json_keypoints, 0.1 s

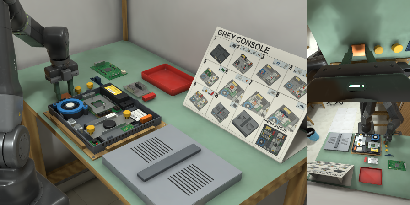R 407 207 11, 0 0 -100, 99 -13 0, 39. Base. Camera -286 -892 734, 63 58 -52, 68 -73 0
{"arm": {"points": [406.9, 207.2, 130.5, 377.5, 211.1, 10.5, 436.2, 203.2, 10.5]}, "base": [0.0, 0.0, 0.000]}

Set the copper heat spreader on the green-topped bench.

{"arm": {"points": [406.7, 207.1, 130.3, 371.5, 211.9, 10.3, 442.1, 202.4, 10.3]}, "base": [-0.1, -0.1, 0.000]}
